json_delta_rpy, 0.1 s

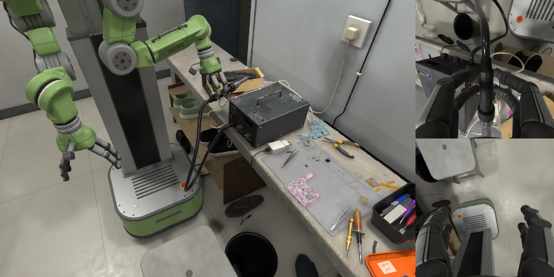R 325 -183 133, 3 2 -100, -19 -98 -3, 126, tips 18 -74 147, 18 74 147, -18 74 147, -18 -74 147. L 154 324 135, 35 11 -93, -92 -16 -37, 22, tips 18 21 145, 18 -17 146, -18 -16 146, -18 24 146. Camera 916 -62 673, -68 30 -67, 43 90 -4

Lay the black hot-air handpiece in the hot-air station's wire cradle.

{"left": {"position": {"x": -0.4, "y": -0.2, "z": -4.6}, "rotation": {"roll": 0.6, "pitch": 0.1, "yaw": 0.5}, "grip": 0.06}}
